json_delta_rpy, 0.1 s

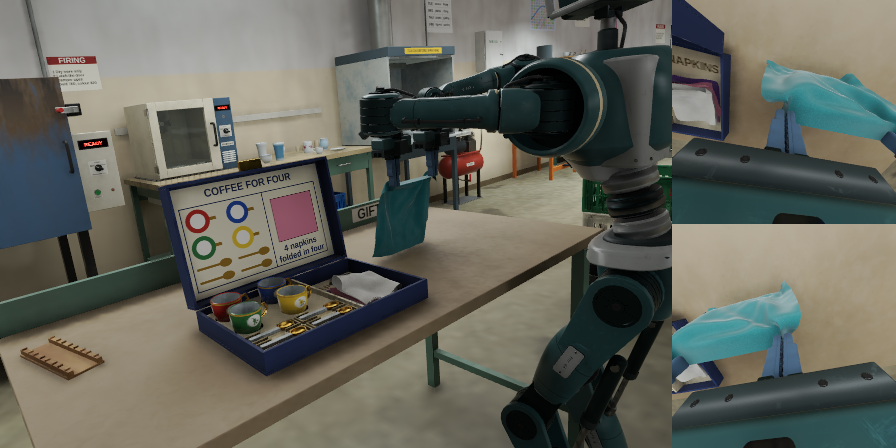R 501 -19 226, 1 1 -100, -4 -100 -1, 2. L 506 146 225, 0 -1 -100, -3 -100 1, 2. Base. Camera -374 1139 449, 73 -64 -24, -67 -73 -10

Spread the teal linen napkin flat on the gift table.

{"right": {"position": {"x": 1.1, "y": 0.0, "z": 5.1}, "rotation": {"roll": 0.0, "pitch": 0.0, "yaw": 0.3}, "grip": 0.00}, "left": {"position": {"x": 0.2, "y": -0.5, "z": 4.7}, "rotation": {"roll": 0.0, "pitch": -0.1, "yaw": 0.1}, "grip": 0.00}}
